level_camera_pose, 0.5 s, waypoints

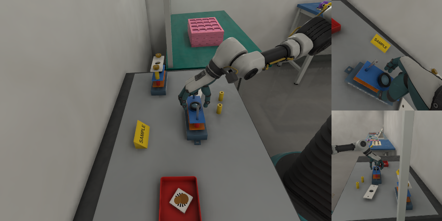R 82 441 509, 0 100 0, -100 0 1, 61, tips 15 9 124, 24 85 125, 7 85 126, -10 40 62, -21 39 56. Base. Camera 538, -5 67 74, 100 7 0
R520610377500600500400500501061t500500500i500500500m500500500r500500500l500500500 B500500500

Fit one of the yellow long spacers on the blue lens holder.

R530603381500600500400500503032t499515500i500483500m500483500r500500505l500500504
